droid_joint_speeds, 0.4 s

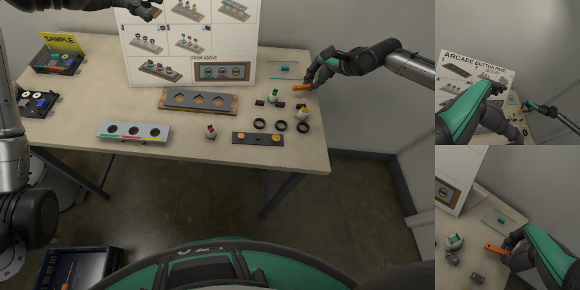R joints 49 66 -59 85 65 -38 31, 568 -377 43, 4 18 -98, 99 -10 2, 8, tips 15 36 124, 24 57 126, 6 59 125, -9 40 60, -21 40 54. L joints 37 13 -5 106 68 -80 47, 517 42 337, -20 -91 -36, -98 19 7, 96, tips 15 12 123, 21 -106 124, 4 -106 125, -13 -107 122, -28 -104 102. Torso joints 285. Base. Camera 106 -10 523, 50 -8 -86, -14 -99 1

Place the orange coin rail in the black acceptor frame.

[0.03, 0.21, 0.08, 0.45, -0.11, -0.22, 0.31, 1.00, 0.000, 0.000, 0.000, -0.002, -0.003, 0.000, 0.000, 0.000, 0.000, -0.002, 0.002, -0.008, -0.002, 0.002, -0.010, 0.00, 0.00, 0.00, 0.00, 0.00, 0.00, 0.00, 0.00, 0.000, 0.000, 0.000, 0.000, 0.000, 0.000, 0.000, 0.000, 0.000, 0.000, 0.000, 0.000, 0.000, 0.000, 0.000, 0.000, 0.000, 0.000, 0.000]
